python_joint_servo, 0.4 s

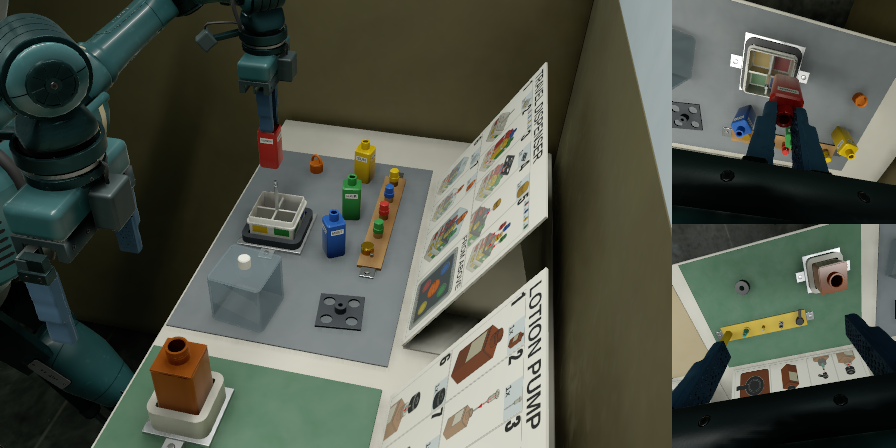R joints 155 37 -121 96 -41 99 -131, 371 -189 318, 0 0 -100, 0 100 0, 110. L joints 137 67 -111 113 -65 105 -134, 363 316 203, 0 1 -100, -1 100 1, 15. Torso joints 261. Base. Camera 681 -582 743, -18 76 -62, 97 23 1
right.servo_j([2.702, 0.646, -2.116, 1.683, -0.715, 1.734, -2.285])
right.gripper.move(0.110)
left.servo_j([2.396, 1.174, -1.940, 1.975, -1.139, 1.825, -2.339])
left.gripper.move(0.015)
torso.move(0.261)
base.move(0.000, 0.000, 0.000)

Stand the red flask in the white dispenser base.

left.servo_j([2.392, 1.172, -1.935, 1.997, -1.128, 1.815, -2.314])
left.gripper.move(0.008)
